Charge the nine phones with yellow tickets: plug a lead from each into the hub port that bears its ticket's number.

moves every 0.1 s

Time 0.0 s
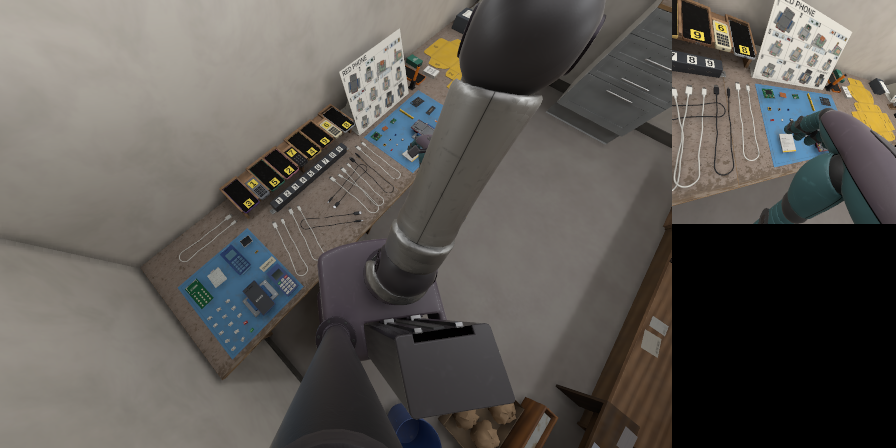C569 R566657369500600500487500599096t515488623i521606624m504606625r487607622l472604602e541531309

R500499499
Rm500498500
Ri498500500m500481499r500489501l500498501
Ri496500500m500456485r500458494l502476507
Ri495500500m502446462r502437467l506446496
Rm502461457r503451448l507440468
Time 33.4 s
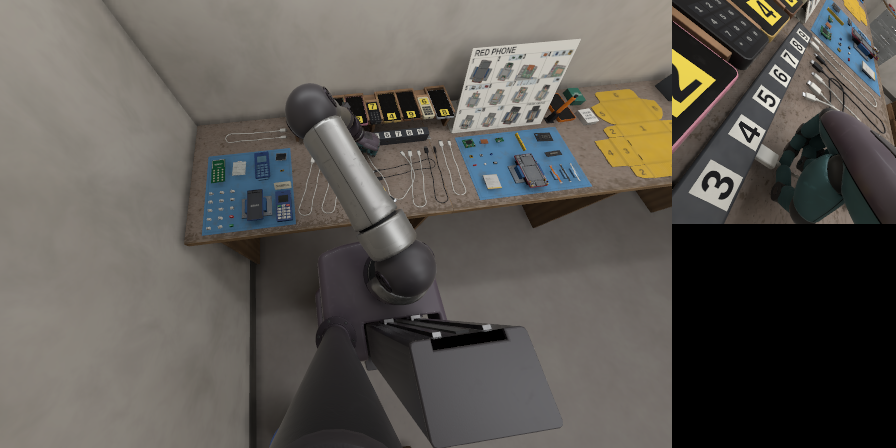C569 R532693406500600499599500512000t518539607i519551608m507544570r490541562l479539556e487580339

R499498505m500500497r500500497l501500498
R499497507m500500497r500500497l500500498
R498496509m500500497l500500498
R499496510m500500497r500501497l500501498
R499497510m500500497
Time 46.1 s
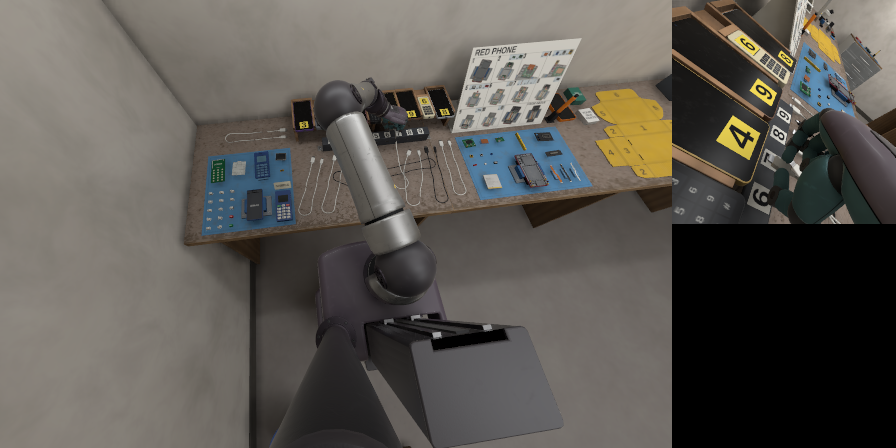C569 R560679424517599500598484512001t519535606i519557607m507545563r490543556l478541551e500585348

R502499500498491501500
R501499500499495500500
hold
hold
hold
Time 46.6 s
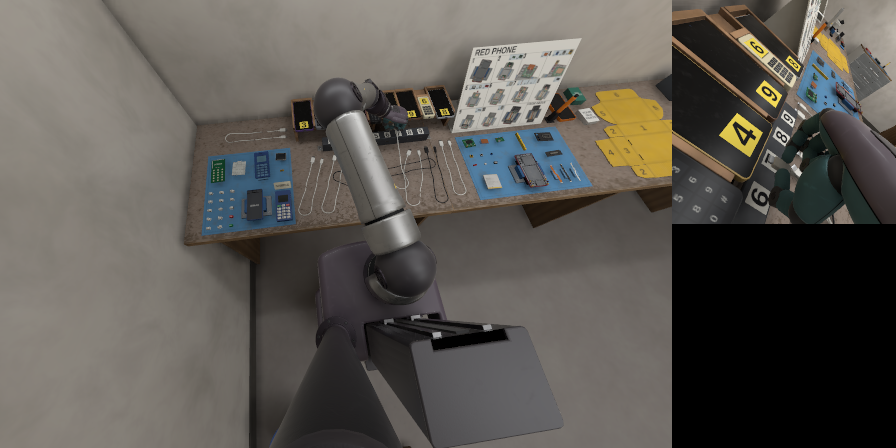C569 R560679425516599500597484518001t518535606i519557607m507545563r490543556l478541551e500583347

hold
hold
hold
R501499501501502499500
R500499504501504497500
R500500505501505497500
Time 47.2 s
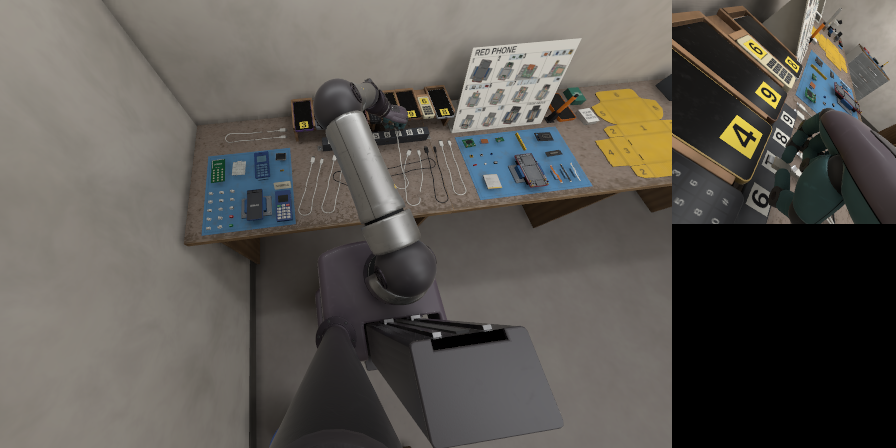C569 R560679425518598500597483516001t518535606i519557607m507545563r490543556l478541551e499584347

R499500505
hold
R500499502
R501499501
R501500502
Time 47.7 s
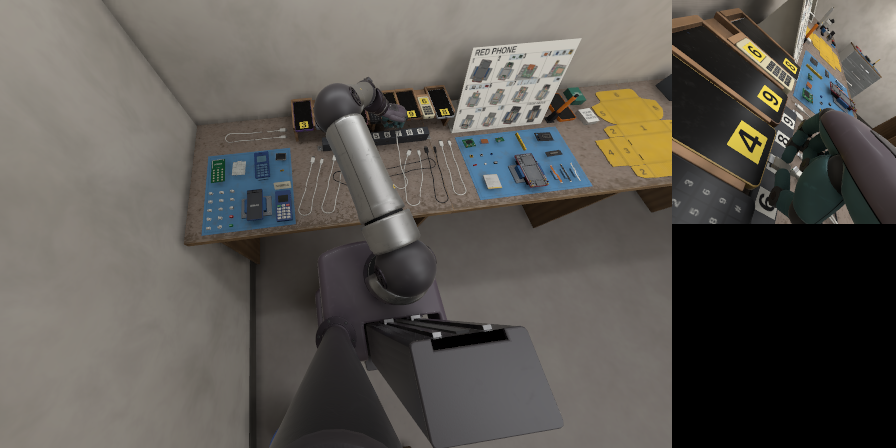C569 R559679427519598500597481513001t518535606i519557607m507545563r490543556l478541551e500587348

R500500502
R500500503
R499499503500499499500
R499499503
hold
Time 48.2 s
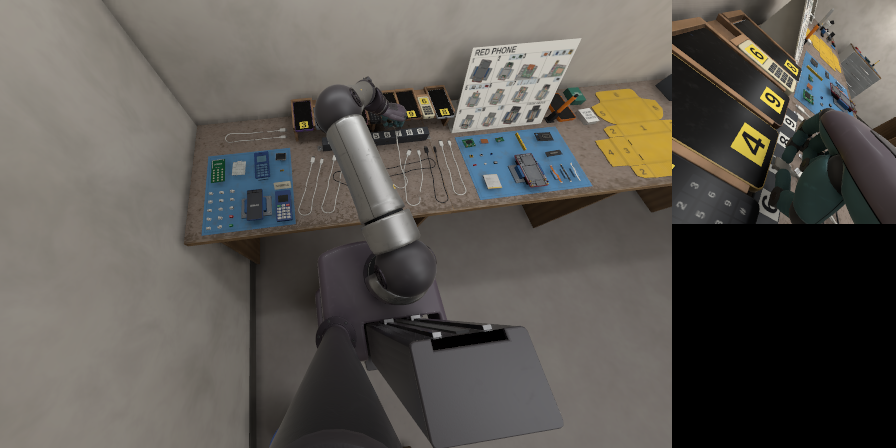C569 R559679428520598500597480514001t517535606i519557607m507545563r490543556l478541551e500588349

R500499502501500499500
hold
hold
hold
hold
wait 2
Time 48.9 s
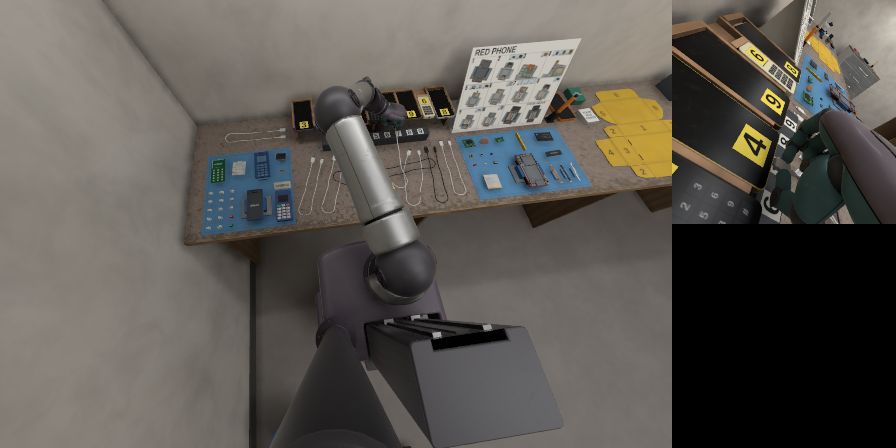C569 R559679429521598501597479513001t517535606i519557607m507545563r490543556l478541551e499588349

R500499501500500499500t502509497i502489494
R499499502t502511495i502487492
R499499504500500498500
R498499505501500497500t503512495i502486491
R497500506
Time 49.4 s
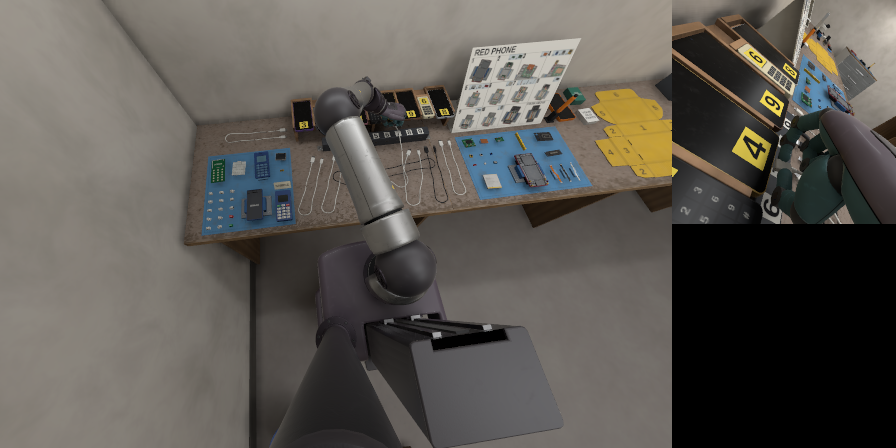C569 R559679429523597500597477513000t516536605i522557608m507545563r490543556l478541551e499590349

R497500505
hold
R499499503500499500500
hold
hold
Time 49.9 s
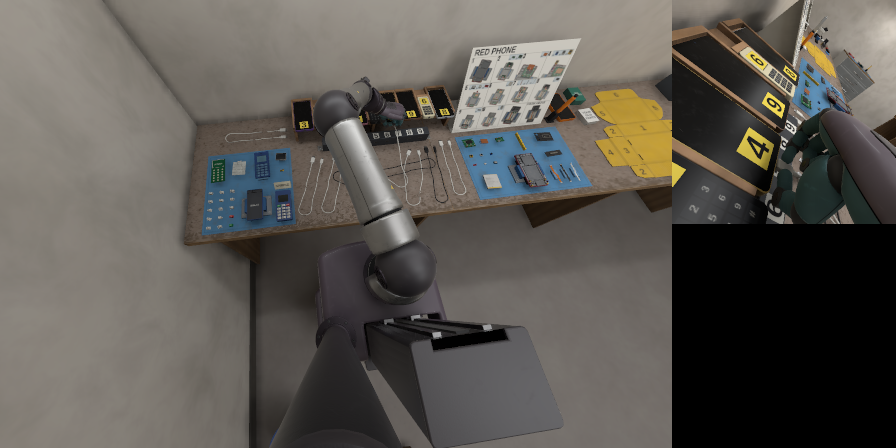C569 R559679430524597501596476513001t515536606i518557608m507545563r490543556l478541551e499591349

R500499501t504509496i503489493
R500499499500500500500t501503499i501496498
Rt499499500i498501500
R498500499t500497500i496504501
Rt500496499i498505500
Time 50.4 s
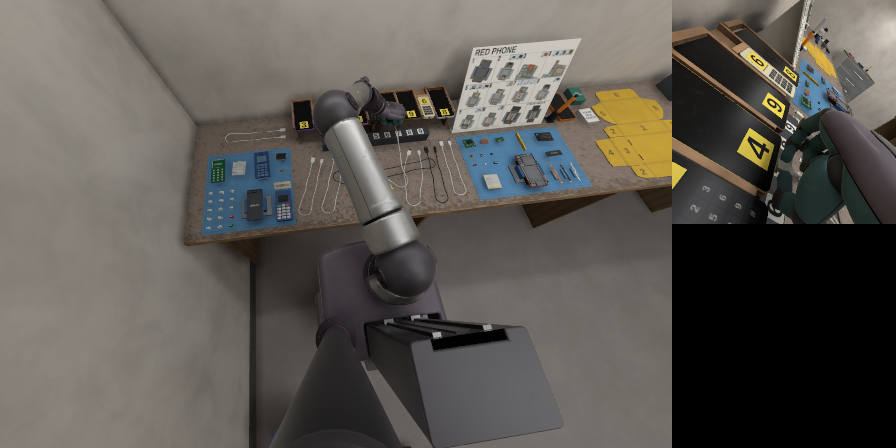C569 R559679430524597501596476513003t515534606i519559608m507545563r490543556l478541551e498591349

R500500497500500501500
R502499493500500507500t500499500i499502500
R504499488499500514500t501500501i499502500m500499504r500499502l500499502
R505500483499501519500t502500501m500498507r500498506l500498505
R505500482499501520500m500498508
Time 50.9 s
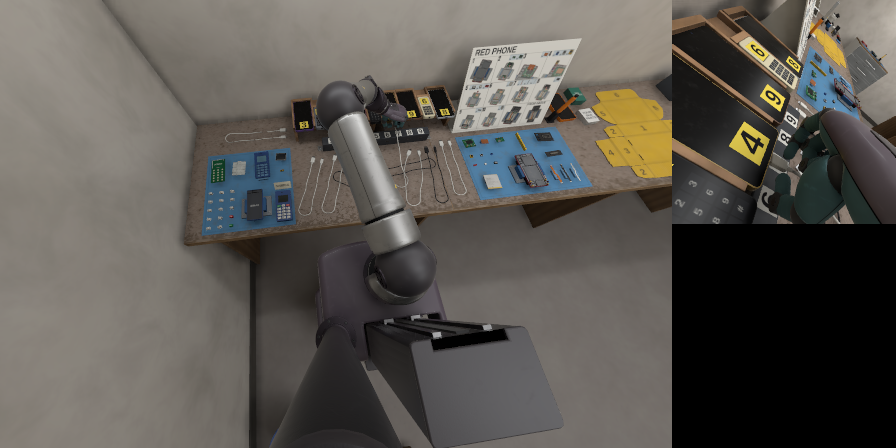C569 R559679427516599500598484513008t516531606i518563608m507544565r490542558l478541552e502584348

R503500487500500515500m500500506
Rm500500504r500500502l501500502
Ri500499500r500500502
Rt501505500i501495500r500500504l501500503
hold
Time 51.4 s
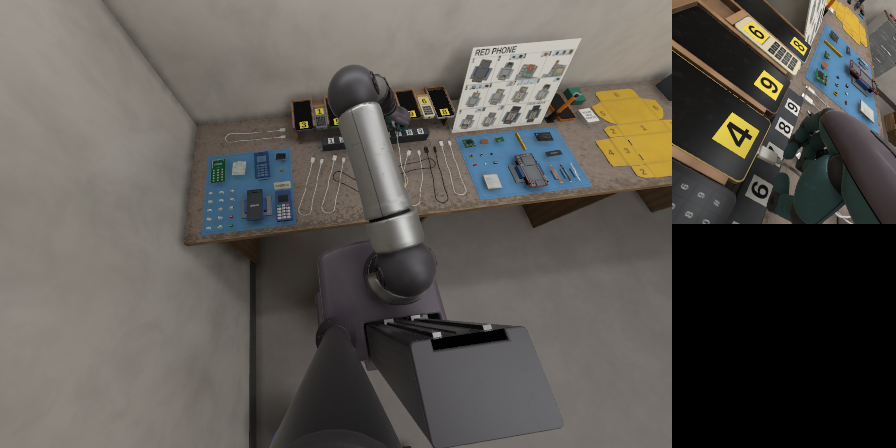C569 R559679424500600500599500513006t517532606i518562608m507543574r490540564l479539558e507577348

Ri500495500
Ri501495500
Ri501495500
Rt500501500i501495500
Rt499502500i500495499
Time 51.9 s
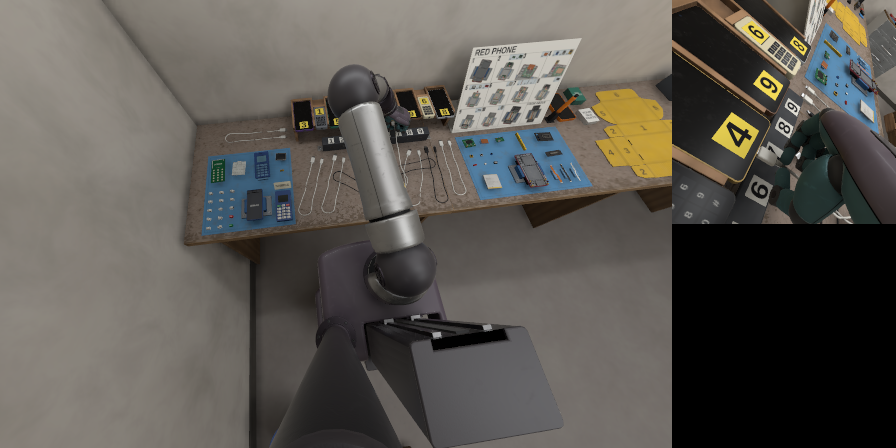C569 R559679424500600500599500513000t518536606i519554608m507543574r490540566l479539560e507577348

Rt499503500i500495499
Rt500503500i501495499
R500499501t500504500i501495498
R500499502t500505499
R499499504t500503498i500497498
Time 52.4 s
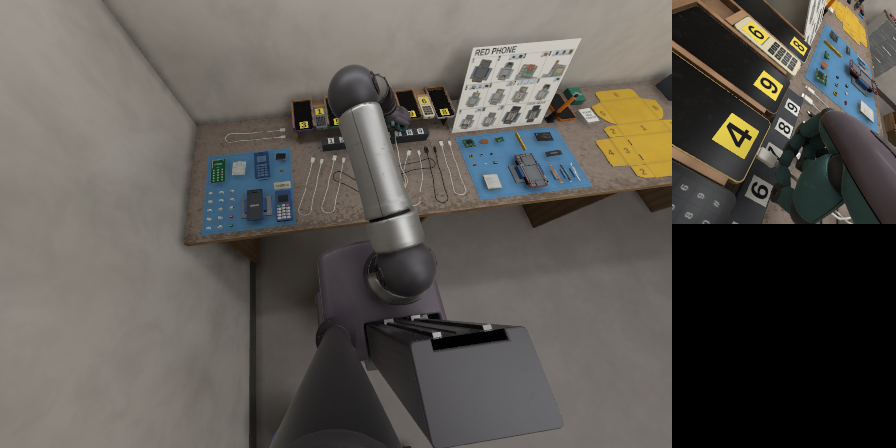C569 R559679424500600500599500513000t518538607i519551609m507543574r490540566l479539560e507578348

R498499506t501507495i502492494m500500498r500500498l500500498
R498498507t502512492i503488491m500500497r500500497
R498498507t502513492i503487491m500500497r500500497l501500497
R498498506m500500497r500500497
Rm500500497r500500497l501501497
